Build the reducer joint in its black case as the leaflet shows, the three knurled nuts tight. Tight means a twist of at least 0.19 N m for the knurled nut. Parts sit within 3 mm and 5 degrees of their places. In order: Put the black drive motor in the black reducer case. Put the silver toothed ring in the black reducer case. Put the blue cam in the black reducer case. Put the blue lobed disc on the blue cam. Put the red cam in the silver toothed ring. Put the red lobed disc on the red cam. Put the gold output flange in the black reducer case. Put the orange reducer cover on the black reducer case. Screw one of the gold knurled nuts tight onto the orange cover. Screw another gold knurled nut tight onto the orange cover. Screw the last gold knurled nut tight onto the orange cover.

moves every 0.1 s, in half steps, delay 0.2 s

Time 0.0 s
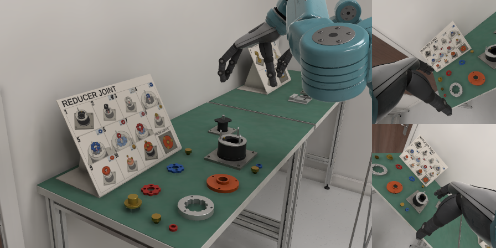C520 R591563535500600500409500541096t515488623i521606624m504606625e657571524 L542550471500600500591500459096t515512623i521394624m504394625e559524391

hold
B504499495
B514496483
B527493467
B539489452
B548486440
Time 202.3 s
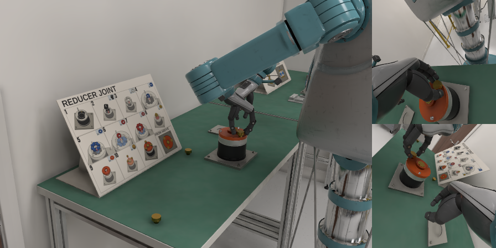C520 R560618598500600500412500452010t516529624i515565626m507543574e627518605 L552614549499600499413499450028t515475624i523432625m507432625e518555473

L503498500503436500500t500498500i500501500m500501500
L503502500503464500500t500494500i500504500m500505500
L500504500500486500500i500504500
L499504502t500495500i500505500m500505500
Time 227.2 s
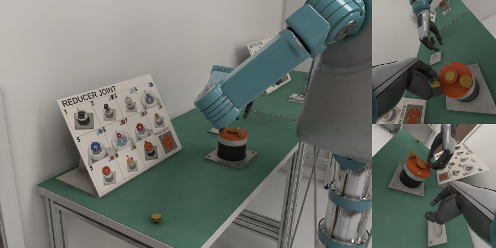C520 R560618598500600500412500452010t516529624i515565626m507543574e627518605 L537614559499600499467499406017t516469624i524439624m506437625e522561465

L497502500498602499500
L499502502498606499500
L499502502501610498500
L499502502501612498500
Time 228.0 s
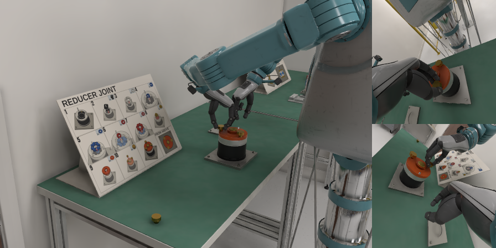C520 R560618598500600500412500452010t516529624i515565626m507543574e627518605 L537614559500600500402500519017t516469624i524438625m506437625e528548501

L502500501500524500500t500501500i500499500m500498500
Lt499501500i500498500m500498500
Li500499500
hold
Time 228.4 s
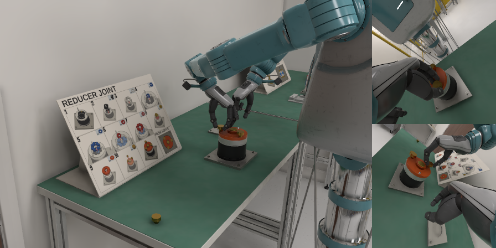C520 R560618598500600500412500452010t516529624i515565626m507543574e627518605 L537614559500600500409500541022t516472624i524436625m506435625e532546508

hold
L500500500500478500500e481500482
L500500500500452500500t500500499
L498502499500424500500
L500502500500402500500
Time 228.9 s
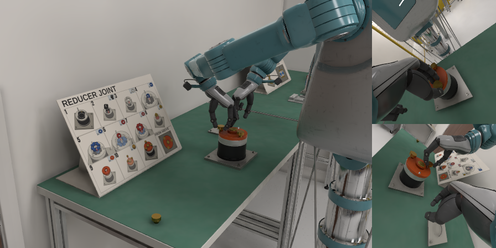C520 R560618598500600500412500452010t516529624i515565626m507543574e627518605 L537614559499600500402499519023t516472624i524436625m506434625e529547503

L500500500500392500500
L501498498501390498500e463524386
L500498500503390500500
L500500500503390500500i500499500
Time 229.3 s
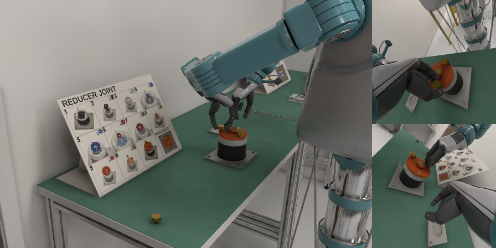C520 R560618598500600500412500452010t516529624i515565626m507543574e627518605 L537614559499600499412498453023t516472623i524436625m506434625e520553482

L500500500503396500500t500500501e501524425
L501500498503402500500i500499500
L502500501503402500500t500501500m500499500
L500500503503398500500i500499500
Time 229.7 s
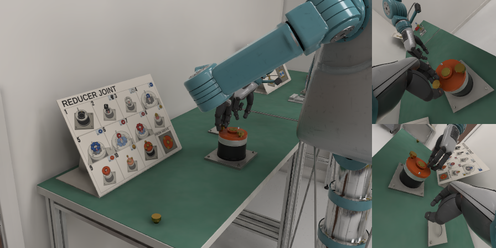C520 R560618598500600500412500452010t516529624i515565626m507543574e627518605 L537614559499600499468499405023t516473624i524435625m506434625e519558466

L500498503502394501500
L499498502502390501500t499500500
L499500502502388501500i500499500
L500500500499388502500
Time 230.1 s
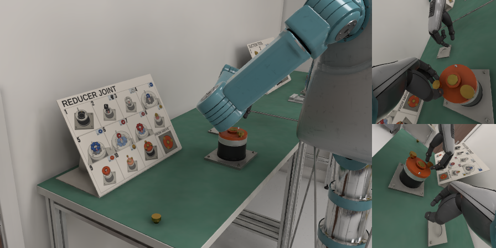C520 R560618598500600500412500452010t516529624i515565626m507543574e627518605 L537614559501600501551500414025t515473624i524434625m506433625e530569465

L500502500499388502500
L500502500499390502500
L501502498497390500500e576508590
L503500500497390500500t501501500
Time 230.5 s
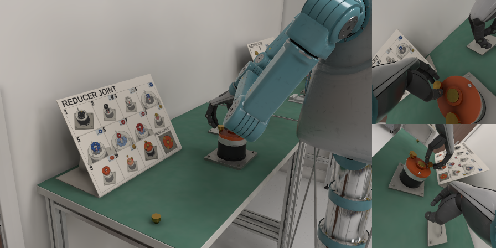C520 R560618598500600500412500452010t516529624i515565626m507543574e627518605 L536614559500600501595500468026t515474624i524433625m506433625e548578479

L502498501499404502500i500504500m500504500
L503498502497426500500e576488569
L503500500497454500500i500504500m500504500e568492546
L505504496497480500500t500498500i499500500m501500500
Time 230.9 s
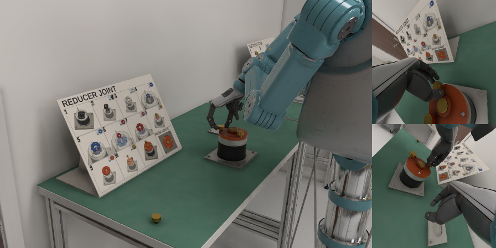C520 R560618598500600500412500452010t516529624i515565626m507543574e627518605 L536613559500600501592499540023t515475624i524436625m506436625e563577495

L503502500499510502500t500492499i499502500m500502499
L502502501500536500500t501485497i499505499m500506498e463510469
L500500500500564500500t501483495i499508497m499508497e432512444
L498500499498590499500t501487496i499507497
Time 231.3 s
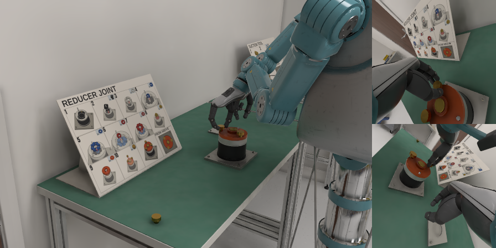C520 R560618598500600500412500452010t516529624i515565626m507543574e627518605 L537614559499600501594500533018t516470624i524437625m506437625e564577495

L500502500498606499500t501486496e424506414
L501502498498612499500
L501500498498612499500
L500500500500612500500
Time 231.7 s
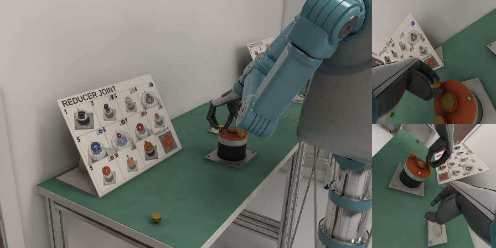C520 R560618598500600500412500452010t516529624i515565626m507543574e627518605 L537614559500600500593500463017t516470624i523438624m506438625e548578478

L500500500501612498500t500484495i499508498m500508497
L500500500500610497500
L500502500500610497500
L501502498501612498500
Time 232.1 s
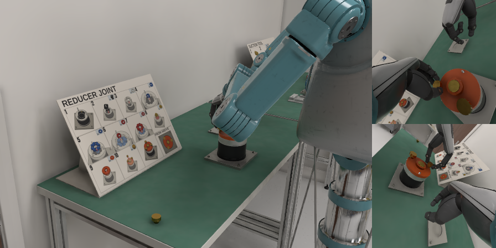C520 R560618598500600500412500452010t516529624i515565626m507543574e627518605 L537614559499600499538500408017t516470624i524438625m506438625e532571465

L500502497501608498500
L498502499500604497500
L498502499498602499500
L498502499500604500500
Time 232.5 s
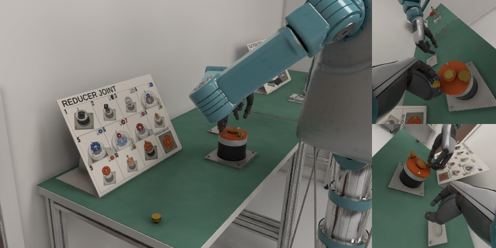C520 R560618598500600500412500452010t516529624i515565626m507543574e627518605 L537614559499600500462499408017t516470624i524438625m506438625e520558467

L500502500501606498500
L500500500500608497500
L500500500498610499500
L500502500499612502500
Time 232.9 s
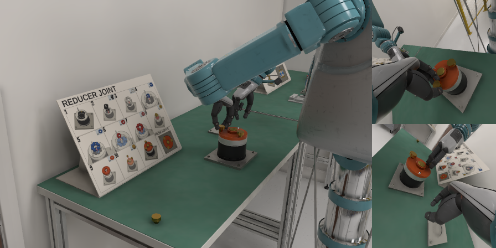C520 R560618598500600500412500452010t516529624i515565626m507543574e627518605 L537614559500600500405500469017t516470624i524438625m506438625e521553483

L500500500499602502500t500491498i499505499m500505499
L500500500497580500500t500498500i500501500m500501500
L500500500497554500500t500501500i500499500m500499500
L500500500500528500500t500501500i500498500m500498500
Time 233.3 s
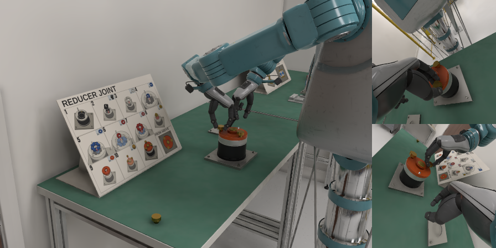C520 R560618598500600500412500452010t516529624i515565626m507543574e627518605 L537614559500600500404500529018t515471624i524438625m506438625e530547505

Lt500501500i500498500m500498500
hold
hold
L502500501499478502500e482502480
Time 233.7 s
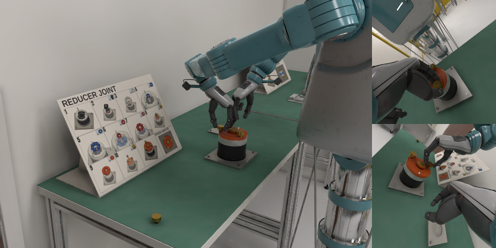C520 R560618598500600500412500452010t516529624i515565626m507543574e627518605 L537614559500600500409500541022t516473624i524436625m506435625e533546508

L500500500500452500500
L498502499500422500500
L498502499500402500500
L500500500503392500500i500499500m500499500e453528386
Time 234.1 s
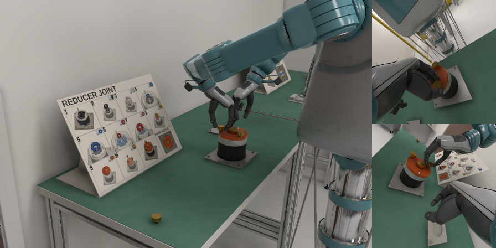C520 R560618598500600500412500452010t516529624i515565626m507543574e627518605 L537614559499600499400499501023t516473624i524435625m506435625e527549499

L500498500503390500500
L500498500501392498500m500499500
L500500500501394498500i500499500m500499500
L500500500503398500500m500499500e501524425
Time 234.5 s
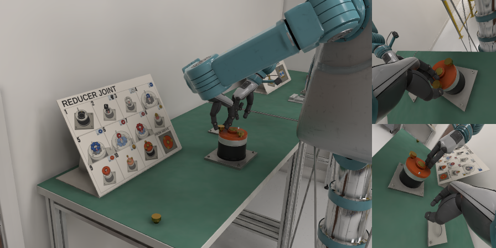C520 R560618598500600500412500452010t516529624i515565626m507543574e627518605 L537614559499600499422499437023t516473624i524434625m506434625e519554477

L503500500503402500500t499501500i500499500
L502500501503402500500i500499500
L500498503502398501500
L500498503502394501500m500499500
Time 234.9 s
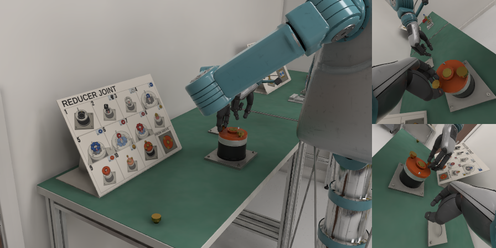C520 R560618598500600500412500452010t516529624i515565626m507543574e627518605 L537614559500600499484499401025t515473624i524433625m506433625e521559465

L499498502502390501500
L499500502502388501500
L499500502500388503500
L500500500499390502500
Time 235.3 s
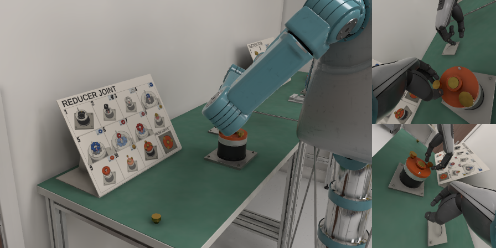C520 R560618598500600500412500452010t516529624i515565626m507543574e627518605 L537614559501600501566500425026t515473624i524433625m506432625e534572467

L500500500499390502500e579524583
L501500498499390502500
L501500498497388500500
L503500500497400500500i500504500m500505500
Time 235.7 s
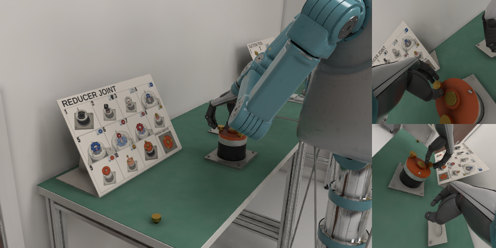C520 R560618598500600500412500452010t516529624i515565626m507543574e627518605 L536614559500600502600500496026t515474624i524433625m506432625e551578483

L503500502497424500500e574488572
L502500501497452500500i500505500m500505500e567492547
L504502498497478500500t501497500i500501500m500501500
L504500498499506502500t501490498i499503499m500503498
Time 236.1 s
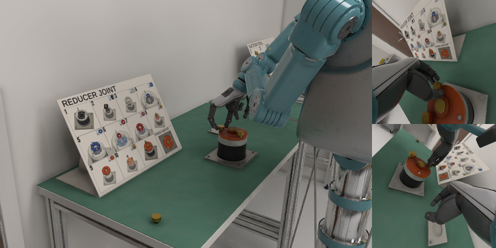C520 R560618598500600500412500452010t516529624i515565626m507543574e627518605 L536614559500600501591499542022t515474624i524437625m506437626e566576497

L501502498499534502500t501485496i499505498m500506497e468510470
L500502500500562500500t501485496i499507498m500507497e433510445
L498500499498588499500t501485496i499507498m500507497
L498500499498604499500m500507497e424508414
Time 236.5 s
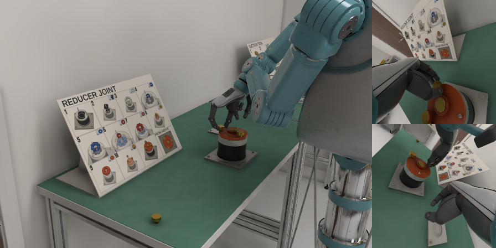C520 R560618598500600500412500452010t516529624i515565626m507543574e627518605 L537614559499600501598501522017t516470624i524438625m506438625e560578492

L498502499498610499500t501484495i499508498m500508497
L498502499500612500500t500484495
L500502500500612500500
L500502500498612499500
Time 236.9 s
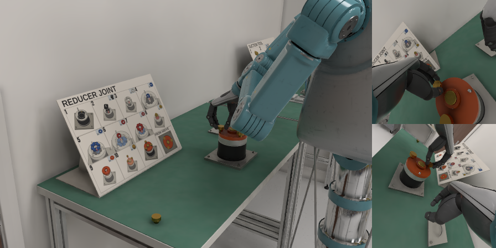C520 R560618598500600500412500452010t516529624i515565626m507543574e627518605 L537614559499600500585501447017t516470624i524439625m506438625e545578474

L500502500500610497500
L500502500500610497500
L501502498500612497500
L501502498500610497500
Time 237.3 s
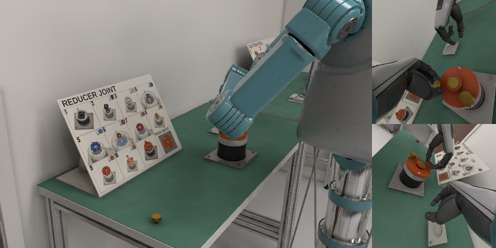C520 R560618598500600500412500452010t516529624i515565626m507543574e627518605 L537614559499600499521500402017t516470624i524438625m506438625e528568464

L498502499501604498500
L498502499501602498500
L498502499498602499500
L500502500498606499500
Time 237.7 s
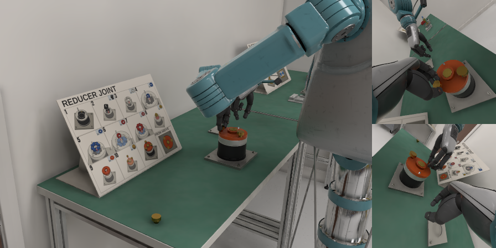C520 R560618598500600500412500452010t516529624i515565626m507543574e627518605 L537614559499600500447500415016t516470624i524438625m506438625e519557469

L500502500500608497500
L500502500501610498500
L500502500500610500500
L500500500499604502500t500490497i499505498m500505498
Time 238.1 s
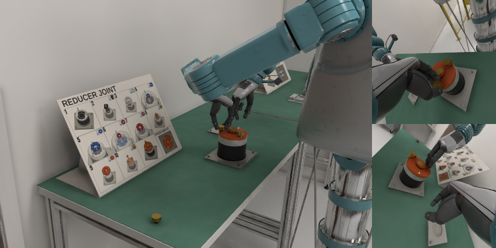C520 R560618598500600500412500452010t516529624i515565626m507543574e627518605 L537614559500600501403500477016t516470624i524438625m506438625e522552488

L500500500497584500500t500498500i500501500m500501500
L500500500499560502500t500501500i500499500m500499500
L500500500499530502500t500501500i500498500m500498500
Lt500501500i500498500m500498500
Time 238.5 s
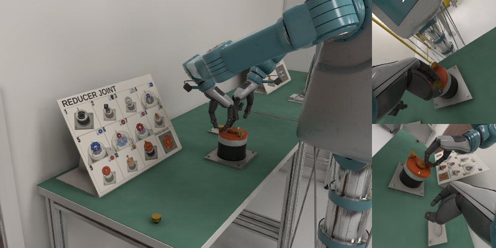C520 R560618598500600500412500452010t516529624i515565626m507543574e627518605 L537614559500600500407500537019t516471624i524438625m506437625e532546507

L500500500t500501500i500498500m500498500
L500500500500500500500t500502500m500498500
Lt500501500i500499500
Li500498500
L502500501500494500500m500499500
L502500501500474500500e478502475
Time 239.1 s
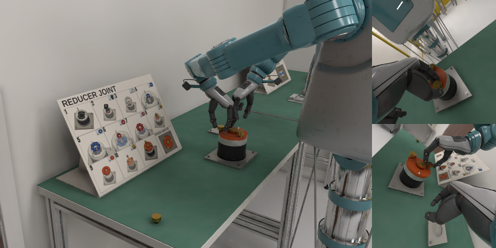C520 R560618598500600500412500452010t516529624i515565626m507543574e627518605 L537614559500600500409500541024t516473624i524435625m507434625e533546508

L500500500500448500500
L498502499500420500500i499499500
L498502499500400500500
L498500499502390501500
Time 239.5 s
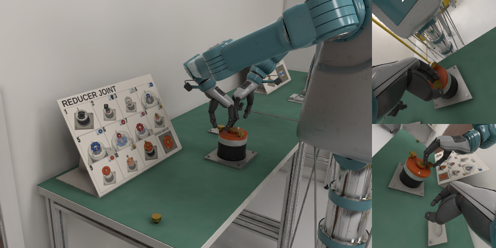C520 R560618598500600500412500452010t516529624i515565626m507543574e627518605 L537614559499600500401499516025t516473624i524433625m507433625e526549498

L500498500503388500500t499500500e463522386
L501498498503392500500
L501500498501396498500e491518413
L502500501503400500500
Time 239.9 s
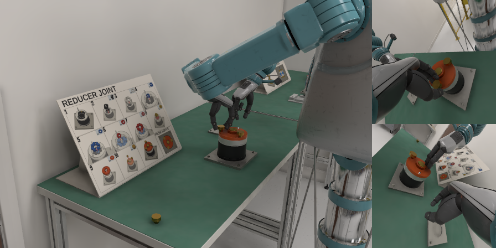C520 R560618598500600500412500452010t516529624i515565626m507543574e627518605 L537614559499600499419498441026t515473624i523433625m507433625e518553476

L502500501503406500500
L502498501503406500500
L502500501503400500500
L500498503503394500500
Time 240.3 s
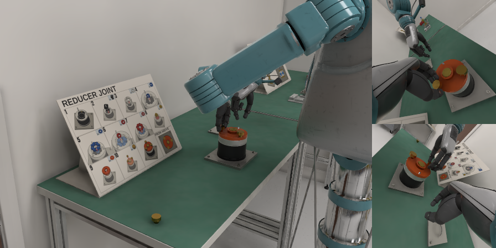C520 R560618598500600500412500452010t516529624i515565626m507543574e627518605 L537614559499600499477499403026t515473624i523433625m507433625e520559465

L499498502502390501500
L500500500500388503500
L500500500499388502500
L500500500499390502500
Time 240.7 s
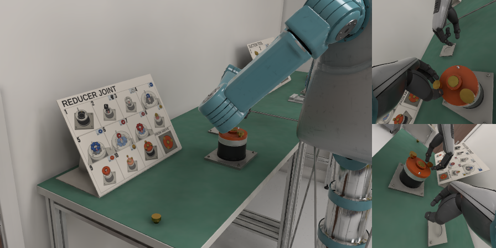C520 R560618598500600500412500452010t516529624i515565626m507543574e627518605 L537614559500600500551500414026t515473624i523433625m507433625e534572468

L502502501499390502500
L503502500499390502500
L503500500497390500500t501500500e572494592
L502500501497402500500t501500500i500504500m500505500
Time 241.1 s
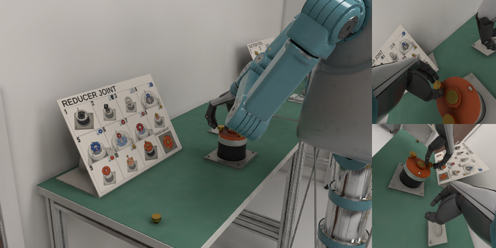C520 R560618598500600500412500452010t516529624i515565626m507543574e627518605 L536614559500600501599500488026t514474624i523433625m507433625e552578483

L502498501499424502500e576488569
L504500498497454500500i500505500m500505500e570496542
Lt500498500i500501500m500501500
L503502500500510500500t501491498i500503499m500503498
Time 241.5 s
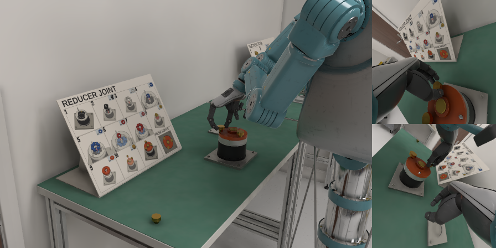C520 R560618598500600500412500452010t516529624i515565626m507543574e627518605 L536614559500600501592500540023t515474624i523436625m507437625e566576497

L502502501500536500500t501484496i499506498m499506497e463508469
L500500500500564500500m499506497e432510444
L500500500500590500500t500489497m500506498
L500502500498606499500t501488497i499506498m500507498e424506414
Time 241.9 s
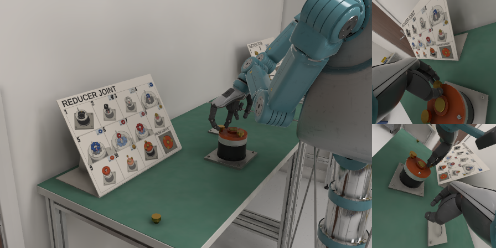C520 R560618598500600500412500452010t516529624i515565626m507543574e627518605 L537614559500600500596500528018t516470624i524437625m506438625e560578491

L500502500498612499500t501486496i499507498e427500412
L500500500498612499500t501484496i499508498m500508497
L500500500500610500500t501484495
L500502500501610498500t501483495
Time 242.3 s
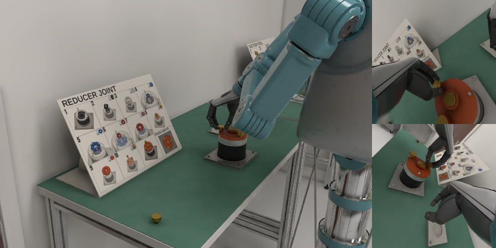C520 R560618598500600500412500452010t516529624i515565626m507543574e627518605 L537614559500600500589500454018t516470624i523438625m506438625e545578474

L500502500500612497500m499509497
L501502498500612497500
L501502498500612497500
L501502498500608497500
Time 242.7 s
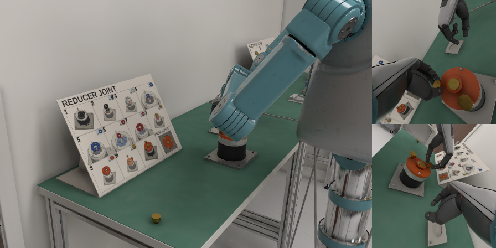C520 R560618598500600500412500452010t516529624i515565626m507543574e627518605 L537614559499600499528500404017t515470624i524438625m506438625e528568464

L498502499501602498500
L498502499501602498500
L498502499500604500500
L500502500498606499500
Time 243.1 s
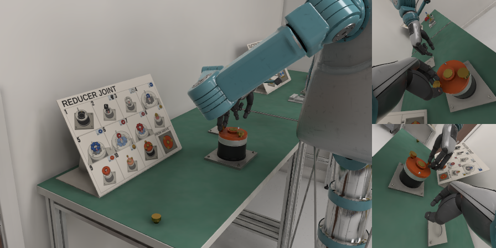C520 R560618598500600500412500452010t516529624i515565626m507543574e627518605 L537614559499600500454500411017t515470624i523438625m505438625e519557469

L500502500498608499500
L500502500498610499500
L500502500500610500500
L500500500499602502500t500490497i499505498m500505498e546460611
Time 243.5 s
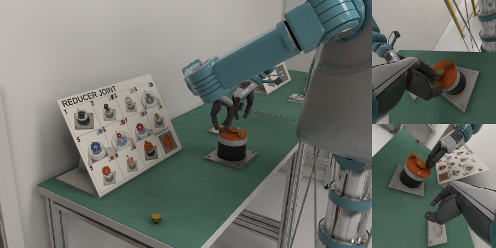C520 R560618598500600500412500452010t516529624i515565626m507543574e627518605 L537614559500600501405500469017t515470624i523438625m505438625e523552489

L500500500499582502500t500498500i500501500m500501500
L500500500497556500500t500501500i500499500m500499500
L500500500499526502500t500501500i500498500m500498500
L500500500499508502500t500501500i500498500m500498500
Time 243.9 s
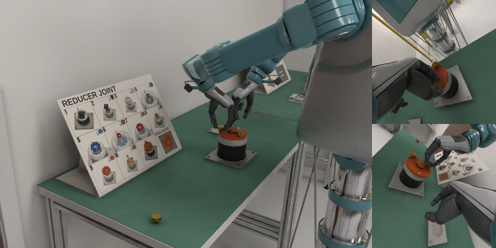C520 R560618598500600500412500452010t516529624i515565626m507543574e627518605 L537614559501600501406500534019t515471624i524437625m505438626e532546507

Lt500501500i500497500m500497500
Li500498500
L500500500500490500500
L500500500500470500500i500499500m500498500
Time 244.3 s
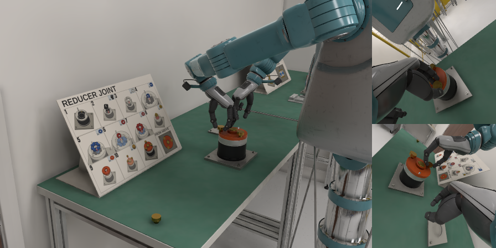C520 R560618598500600500412500452010t516529624i515565626m507543574e627518605 L537614559500600500409500541024t516473624i524434625m505435625e533545508

L500502500500446500500
L500502500500418500500e450524415
L498500499502398501500m501500500
L500500497500390500500
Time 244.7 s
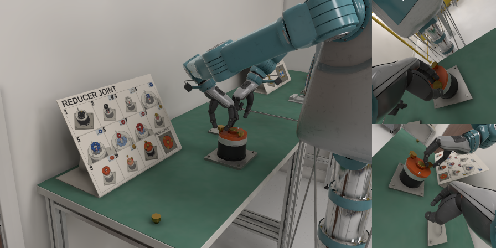C520 R560618598500600500412500452010t516529624i515565626m507543574e627518605 L537614559500600500401500514025t516473624i524433625m505433625e526549498

L500500500501390498500
L502500501503392500500
L503500500503396500500
L501500498503402500500
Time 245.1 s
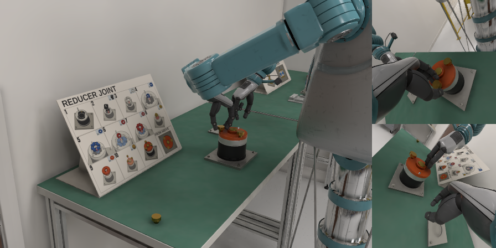C520 R560618598500600500412500452010t516529624i515565626m507543574e627518605 L536614559499600499420498439025t516473624i523433625m506433625e519554475

L501500498503406500500e513528450
L502500501503404500500
L500498503503400500500
L500498503502394501500
